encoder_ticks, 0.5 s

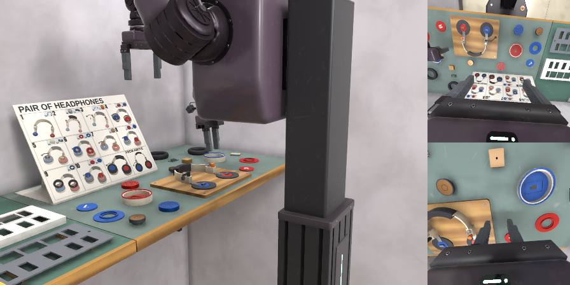R joints 111 64 -131 103 -73 9 -54, 409 -363 77, -14 1 -99, 0 -100 -1, 37. L joints 147 -3 -124 91 -50 56 -172, 440 -58 341, 0 0 -100, 0 100 0, 110. Torso joints 783. Base. Camera -394 803 375, 55 -81 -20, -83 -56 -1
3309,2776,558,3222,1223,2148,1433,37,3725,2011,642,3087,1481,2689,89,110,783,0,0,2048

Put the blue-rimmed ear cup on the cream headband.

3241,2818,604,3051,1287,2117,1249,100,3727,2013,642,3088,1480,2691,88,110,781,0,0,2048
